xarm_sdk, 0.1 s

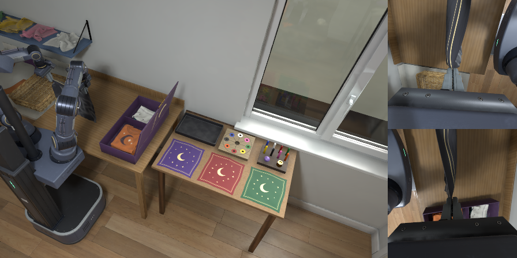R 372 -136 375, 17 14 -98, 98 2 18, 2. L 368 129 372, 18 0 -98, -98 -1 -18, 2. Base. Camera -639 -1207 1564, 64 21 -74, 39 -92 7
right.set_servo_cartesian([371.6, -135.6, 374.6, 169.8, -7.7, 92.4])
right.set_gripper_position(14)
left.set_servo_cartesian([367.9, 129.2, 372.2, -169.9, -0.2, -89.5])
left.set_gripper_position(14)
base.move(0.0, 0.0, 0.0)

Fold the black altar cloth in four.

right.set_servo_cartesian([370.9, -138.8, 370.0, 169.8, -7.7, 92.4])
right.set_gripper_position(0)
left.set_servo_cartesian([367.7, 131.8, 367.7, -169.9, -0.2, -89.5])
left.set_gripper_position(0)
base.move(-0.2, -0.1, 0.0)
